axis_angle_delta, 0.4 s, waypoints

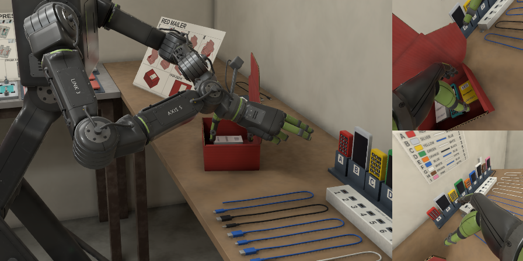R 605 -242 970, 62 55 -55, 67 -74 2, 96, tips 15 -12 123, 23 106 124, 6 107 125, -10 40 66, -22 39 59. L 480 -78 885, 0 0 -100, -100 1 0, 88, tips 15 4 124, 21 -98 125, 4 -98 125, -13 -99 122, -28 -98 106. Base. Camera 356 -1595 1471, 2 94 -35, 100 -2 -1

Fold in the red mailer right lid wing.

right position: 0.0 0.0 0.0; rotation: -0.87 0.48 -0.09 0.1; gripper: 9.6; thumb: 0.0 0.0 0.0; index: 0.0 0.0 0.0; middle: 0.0 0.0 0.0; ring: 0.0 0.0 0.0; little: 0.0 0.0 0.0
left position: -3.6 5.9 2.9; rotation: 0.04 -0.04 -1.00 2.6; gripper: 9.5; thumb: 0.0 0.4 0.0; index: 0.0 -0.4 0.0; middle: 0.0 -0.4 0.0; ring: 0.0 -0.3 0.0; little: 0.0 -0.3 -0.2
base: 0.0 0.0 0.0
